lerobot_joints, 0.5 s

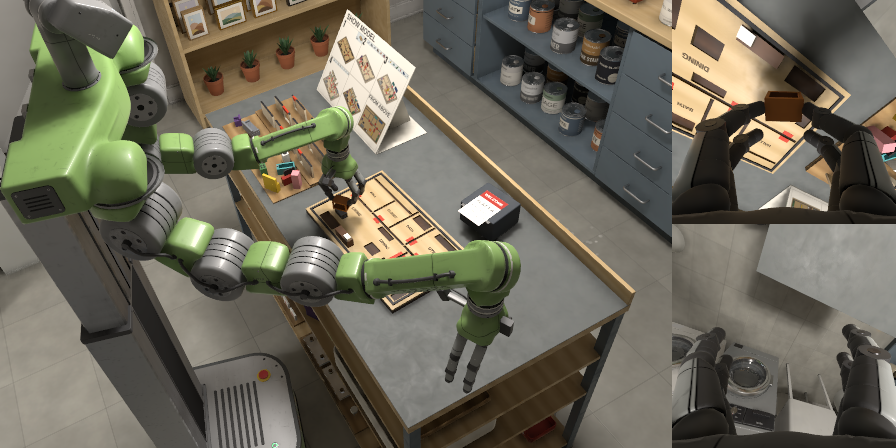R joints 26 53 30 28 123 144 57, 624 -466 298, 0 0 -100, 76 64 0, 126, tips 18 -74 147, 18 74 147, -18 74 147, -18 -74 147. L joints 1 -19 80 37 41 -122 4, 502 207 111, 0 2 -100, -79 61 1, 38, tips 18 26 146, 18 -27 147, -18 -33 147, -18 33 147. Torso joints 796. Base. Camera 327 -1055 1353, 8 68 -73, 97 -21 -10
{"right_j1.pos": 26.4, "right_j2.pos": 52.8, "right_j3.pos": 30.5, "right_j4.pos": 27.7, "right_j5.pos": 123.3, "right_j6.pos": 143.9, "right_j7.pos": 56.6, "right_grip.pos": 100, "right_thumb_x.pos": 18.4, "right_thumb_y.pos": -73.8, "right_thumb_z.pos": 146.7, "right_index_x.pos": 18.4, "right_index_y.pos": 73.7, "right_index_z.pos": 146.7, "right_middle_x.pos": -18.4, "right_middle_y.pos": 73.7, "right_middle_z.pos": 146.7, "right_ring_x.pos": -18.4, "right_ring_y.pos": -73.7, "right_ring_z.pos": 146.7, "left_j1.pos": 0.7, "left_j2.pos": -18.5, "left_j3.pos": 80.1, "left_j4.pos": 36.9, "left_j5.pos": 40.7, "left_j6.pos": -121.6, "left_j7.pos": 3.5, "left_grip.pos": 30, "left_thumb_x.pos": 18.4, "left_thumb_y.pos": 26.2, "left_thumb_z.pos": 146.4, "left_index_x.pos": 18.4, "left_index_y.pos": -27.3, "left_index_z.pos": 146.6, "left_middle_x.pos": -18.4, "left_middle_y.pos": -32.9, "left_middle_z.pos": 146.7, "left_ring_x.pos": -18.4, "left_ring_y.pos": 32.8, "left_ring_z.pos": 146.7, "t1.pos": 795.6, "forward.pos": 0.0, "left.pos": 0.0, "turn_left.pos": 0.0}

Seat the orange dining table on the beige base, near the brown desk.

{"right_j1.pos": 26.4, "right_j2.pos": 52.7, "right_j3.pos": 30.7, "right_j4.pos": 27.7, "right_j5.pos": 123.2, "right_j6.pos": 144.1, "right_j7.pos": 56.5, "right_grip.pos": 100, "right_thumb_x.pos": 18.4, "right_thumb_y.pos": -73.8, "right_thumb_z.pos": 146.7, "right_index_x.pos": 18.4, "right_index_y.pos": 73.6, "right_index_z.pos": 146.7, "right_middle_x.pos": -18.4, "right_middle_y.pos": 73.6, "right_middle_z.pos": 146.7, "right_ring_x.pos": -18.4, "right_ring_y.pos": -73.6, "right_ring_z.pos": 146.7, "left_j1.pos": -13.0, "left_j2.pos": 1.1, "left_j3.pos": 63.6, "left_j4.pos": 29.6, "left_j5.pos": 37.4, "left_j6.pos": -114.7, "left_j7.pos": -15.4, "left_grip.pos": 18, "left_thumb_x.pos": 18.4, "left_thumb_y.pos": 19.9, "left_thumb_z.pos": 145.4, "left_index_x.pos": 18.4, "left_index_y.pos": -17.5, "left_index_z.pos": 144.1, "left_middle_x.pos": -18.4, "left_middle_y.pos": -33.5, "left_middle_z.pos": 146.6, "left_ring_x.pos": -18.4, "left_ring_y.pos": 32.5, "left_ring_z.pos": 146.7, "t1.pos": 795.6, "forward.pos": 0.1, "left.pos": -0.1, "turn_left.pos": 0.0}
